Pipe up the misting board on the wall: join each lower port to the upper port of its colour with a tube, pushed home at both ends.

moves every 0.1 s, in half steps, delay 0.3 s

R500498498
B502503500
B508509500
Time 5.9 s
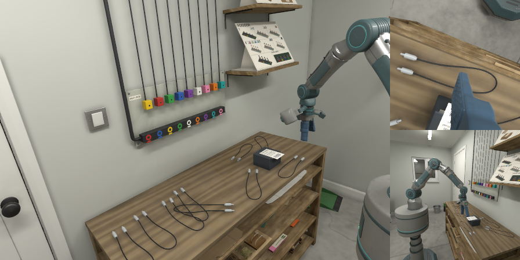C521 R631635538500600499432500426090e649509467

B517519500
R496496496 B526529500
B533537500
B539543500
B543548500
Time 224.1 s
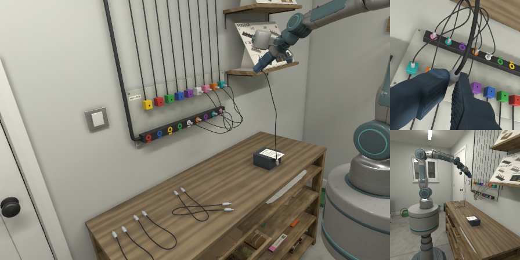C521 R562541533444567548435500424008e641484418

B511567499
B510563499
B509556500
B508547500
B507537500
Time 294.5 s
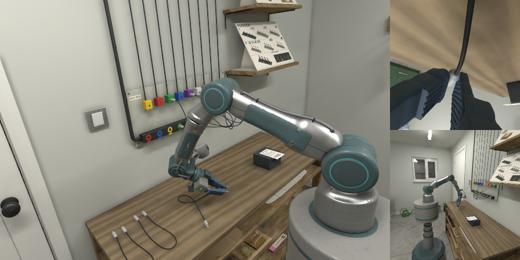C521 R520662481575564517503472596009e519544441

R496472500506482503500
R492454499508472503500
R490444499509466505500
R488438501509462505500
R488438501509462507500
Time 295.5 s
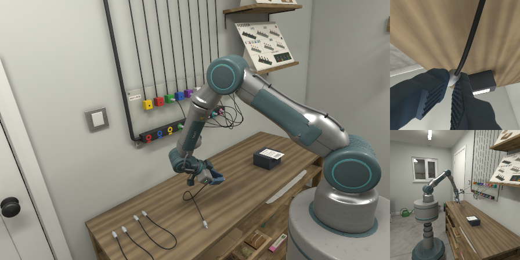C521 R515644481556565551467461586009e527520425

R484434498505462512500
R482430498505462514500
R482430496505462514500
R482428496504462516500
R482426496504464516500
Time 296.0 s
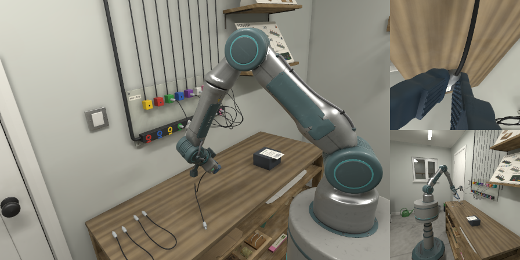C521 R511628481530566569444453568009e542504415

R483422496506464516500
R481420494506464518500
R481416494506464518500
R479414494508464515500
R479412494509464515500
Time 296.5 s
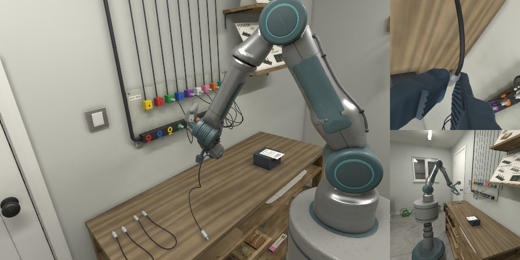C521 R505609479496564576432442545009e563491407

R477410492511462515500
R479408492511462511500
R477406492513462509500
R475410492513462505500
R473416495514462503500
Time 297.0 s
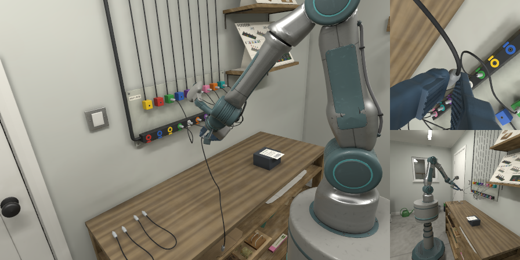C521 R499588478463556574430431518009e586485398

R472426499516464496500
R470434501517464492500
R459440510517466488500
R448446521517466484500
R437474534514470479500
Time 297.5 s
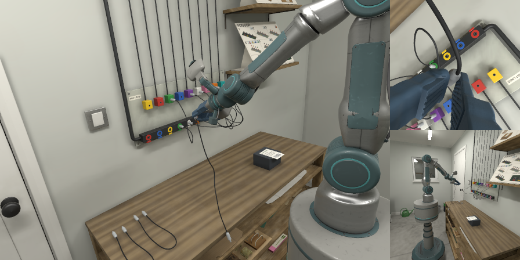C521 R492567477440547564430430486009e598484392

R434504545511474473500
R431524551511476471500
R431530555511476471500
R435526551511478471500
R442524546513478469500
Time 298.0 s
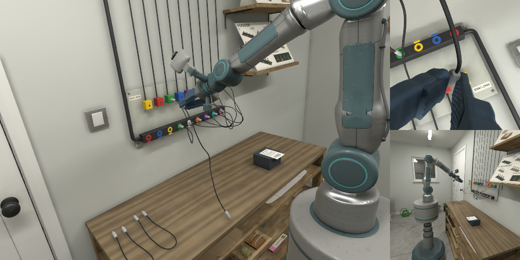C521 R478562485433553553426447459009e586485401

R448522545517480468500
R448522547517482470500
R449522551519484470500
R451522553519486470500
R460516544518488476500
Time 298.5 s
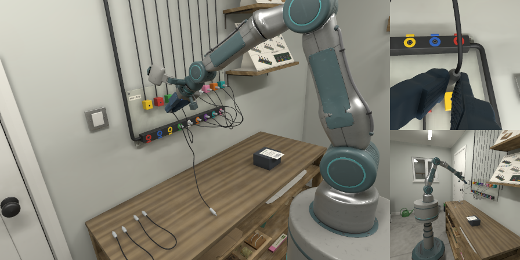C521 R462569499440565547425475439008e568491415

R473508531513492485500
R489502513507496493500
R498498504
hold
hold
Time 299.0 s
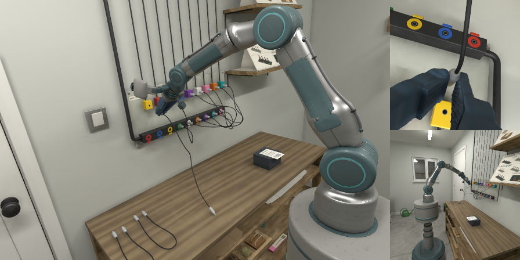C521 R451574510449570551429499430008e557498423

hold
hold
hold
R494486501
R486474505500498500500
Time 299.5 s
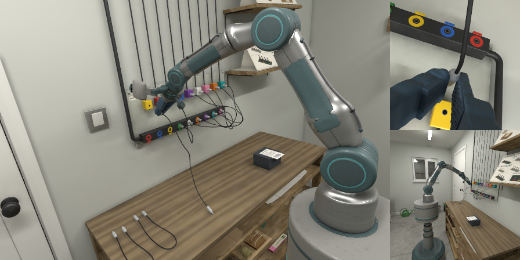C521 R451574510449570551429500430008e556498423

R477462510502496500500
R471458515502494502500
R473468517
R478484520
R482494520
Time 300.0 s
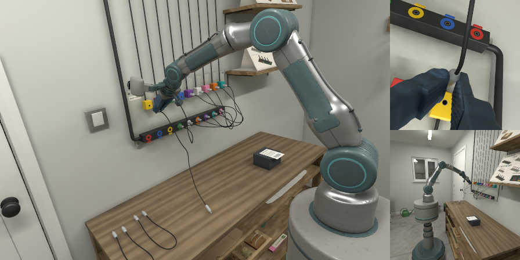C521 R447569512448569551430500428008e554500425

R484496520
R489496515
R493498511
R495496509
hold
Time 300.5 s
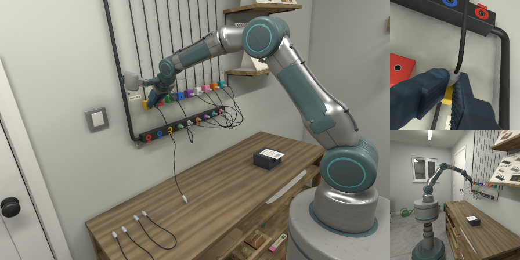C521 R441566517448569550431500428009e550503428

hold
hold
R500496504
R504496500502500502510
hold
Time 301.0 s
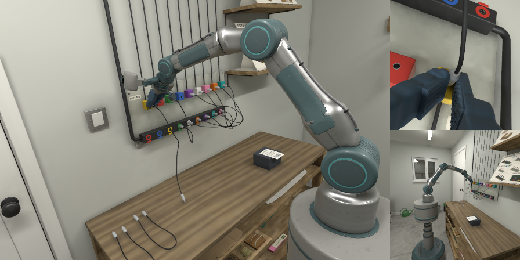C521 R441566517448569549431500428008e549504429

hold
hold
R504498498
R506508495
R507518491
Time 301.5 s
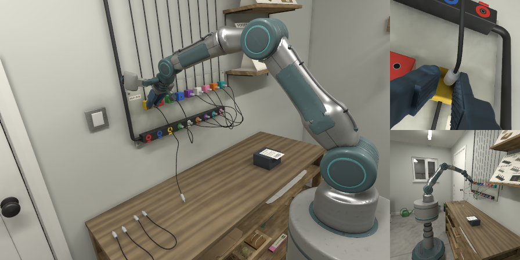C521 R441566517447569550431500427018e550503428

R509520489500502500500
R511516491
R508508495
hold
R502498500
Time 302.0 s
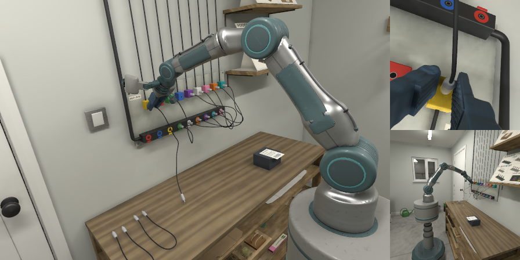C521 R442570516448569550431500428018e551503427

hold
R504498498500500500481
hold
hold
R502496500
hold
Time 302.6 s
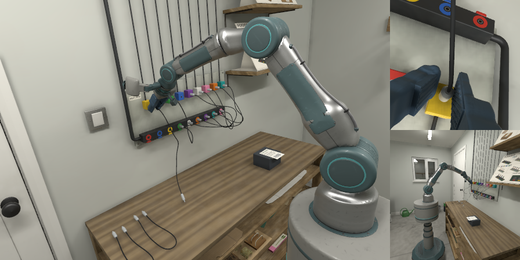C521 R443571515448569550431500428018e551503427

hold
R498496502
R495498507
R487498513
R482500520
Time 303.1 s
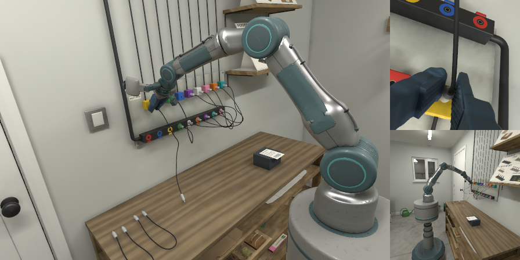C521 R443571515448569550430500428011e551503428

R478502524
R478504524
R474504527
hold
R480502520
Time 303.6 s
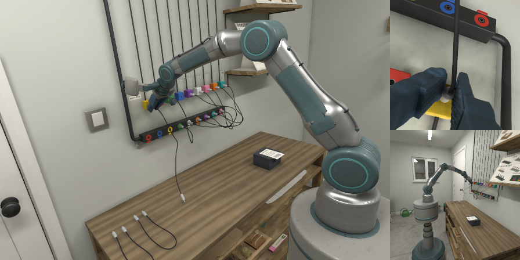C521 R442571516449569550430500429011e548505430

R493498507
R500496500
hold
R500496500
hold
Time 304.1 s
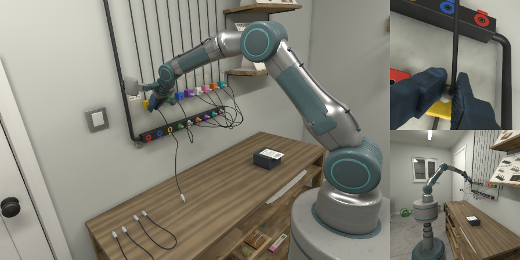C521 R442571516449569551430500429011e549504429

hold
R500496500500498500515
hold
hold
hold
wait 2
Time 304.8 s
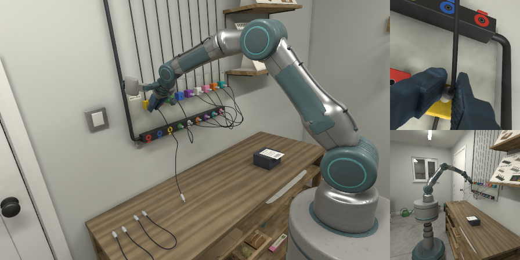C521 R442571516448569550430500428011e550504429

hold
hold
hold
hold
R506494497
R507490491
